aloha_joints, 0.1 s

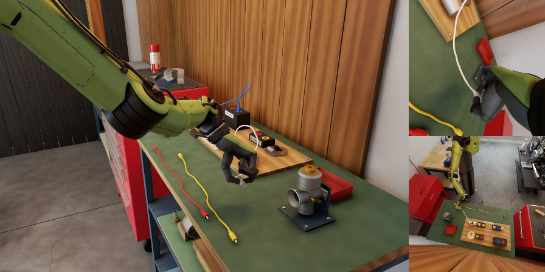R joints 2 41 68 -83 47, 303 -585 82, -57 -10 -82, 39 -91 -15, 2, tips 18 35 106, 18 58 107, 6 45 63, -10 44 55. Torso joints 921. Base. Camera -415 -570 518, 92 10 -38, 10 -99 -3
[0.032, 0.708, 1.195, -1.444, 0.816, 0.02, 0.018, 0.035, 0.106, 0.018, 0.058, 0.107, 0.006, 0.045, 0.063, -0.010, 0.044, 0.055, 0.921, 0.000, 0.000, 0.000]

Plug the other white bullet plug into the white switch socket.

[0.021, 0.714, 1.206, -1.426, 0.783, 0.00, 0.018, 0.040, 0.104, 0.019, 0.054, 0.104, 0.006, 0.045, 0.063, -0.010, 0.044, 0.055, 0.921, 0.000, 0.000, 0.000]
